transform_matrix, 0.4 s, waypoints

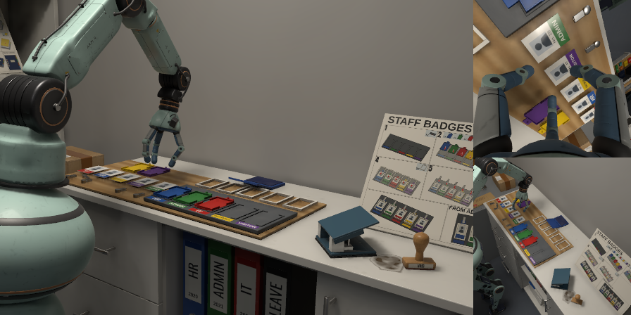R 451 106 82, -30 -1 -95, -45 88 14, 66, tips 0 -41 147, 35 20 147, -36 21 147. Base. Camera -708 -1054 477, 78 58 -23, 60 -80 2
matrix: -0.841 -0.452 -0.299 0.451 -0.472 0.882 -0.005 0.106 0.266 0.137 -0.954 0.082; gripper: 0.066; thumb: 0.000 -0.041 0.147; index: 0.035 0.020 0.147; middle: -0.036 0.021 0.147
base: 0.000 0.000 0.000

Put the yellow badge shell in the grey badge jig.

matrix: -0.823 -0.482 -0.300 0.503 -0.505 0.863 -0.002 0.261 0.260 0.150 -0.954 0.069
